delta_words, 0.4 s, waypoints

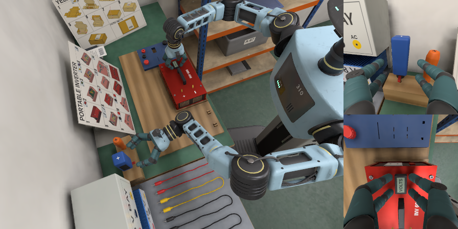R -34 801 673, -2 100 5, 94 0 35, 31, tips 19 -24 130, 19 24 131, -19 24 131, -19 -24 130. L -177 731 192, -85 16 -50, -51 0 86, 66, tips 18 41 131, 19 -41 131, -19 -41 131, -19 41 131. Base. Camera 896, -6 90 43, 100 6 0

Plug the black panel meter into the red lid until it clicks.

R right 16 up 14 away 6 tipnear 3 tipright 1 open 4t500499501i500502500m500502500r500498501 L right 0 tipaway 0 open 1t500501500i500500500m500500500r500500500 B500500500
